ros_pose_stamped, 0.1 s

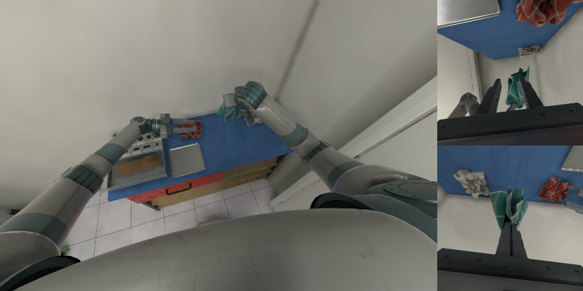R 664 -195 1094, 70 1 -71, 0 100 1, 2. L 665 8 962, 1 -96 -27, 100 1 0, 45. Base. Head -12 58. Camera 124 -14 1610, 51 -11 -85, -21 -98 0
right_pose: {position: {x: 0.6640, y: -0.1951, z: 1.0943}, orientation: {x: 0.003, y: 0.925, z: 0.006, w: 0.381}}
right_gripper: {position: 0.0025}
left_pose: {position: {x: 0.6647, y: 0.0077, z: 0.9617}, orientation: {x: 0.558, y: 0.567, z: -0.426, w: 0.431}}
left_gripper: {position: 0.0449}
base: {forward: 0.0000, left: 0.0000, turn_left: 0.000}
head: {pan: -0.210, tilt: 1.014}

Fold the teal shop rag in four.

right_pose: {position: {x: 0.6637, y: -0.1953, z: 1.0944}, orientation: {x: 0.003, y: 0.925, z: 0.006, w: 0.381}}
right_gripper: {position: 0.0047}
left_pose: {position: {x: 0.6647, y: 0.0076, z: 0.9617}, orientation: {x: 0.558, y: 0.567, z: -0.426, w: 0.431}}
base: {forward: -0.0001, left: 0.0000, turn_left: 0.000}
